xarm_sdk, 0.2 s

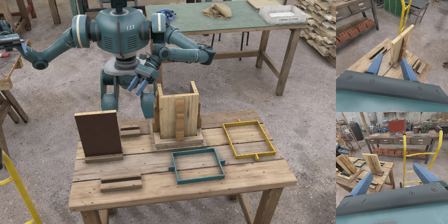R 372 -470 429, 84 45 -28, 50 -86 10, 110. L 548 96 332, 59 -59 -56, -77 -62 -17, 50. Base. Camera 1624 212 1063, -78 2 -62, 4 100 -1
right.set_servo_cartesian([372.1, -469.6, 429.3, 160.6, -72.5, 48.5])
right.set_gripper_position(850)
left.set_servo_cartesian([548.0, 95.8, 332.2, -163.2, -54.5, -65.2])
left.set_gripper_position(384)
base.move(0.0, 0.0, 0.0)

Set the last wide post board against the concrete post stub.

right.set_servo_cartesian([372.2, -469.8, 429.2, 160.7, -72.6, 48.5])
left.set_servo_cartesian([575.9, 84.4, 340.8, -165.6, -53.3, -69.7])
base.move(-0.1, 0.0, 0.0)
